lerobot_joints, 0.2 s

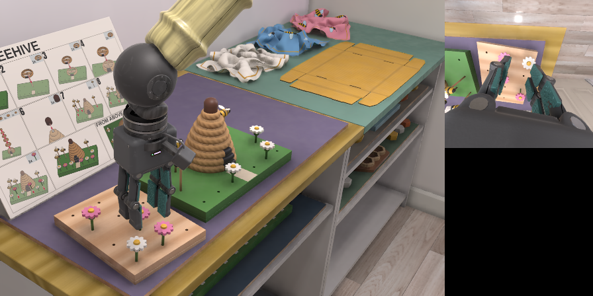R joints 140 -4 36 99 -33 -48 83, 697 101 891, 5 -5 -100, 49 87 -2, 40. Torso joints 495. Camera 350 752 1414, 28 -83 -49, -94 -35 5
{"j1.pos": 139.7, "j2.pos": -3.8, "j3.pos": 35.9, "j4.pos": 99.3, "j5.pos": -32.6, "j6.pos": -48.3, "j7.pos": 82.6, "grip.pos": 36, "t1.pos": 495.4}

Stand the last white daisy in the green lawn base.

{"j1.pos": 137.8, "j2.pos": -5.1, "j3.pos": 36.4, "j4.pos": 98.0, "j5.pos": -33.4, "j6.pos": -46.8, "j7.pos": 80.7, "grip.pos": 36, "t1.pos": 495.4}
